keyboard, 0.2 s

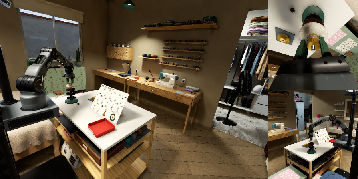R -711 405 1346, 0 100 0, -100 0 -5, 38. Base. Camera 1428, 3 31 95, 100 -8 0

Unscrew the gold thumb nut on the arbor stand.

> r1 x38
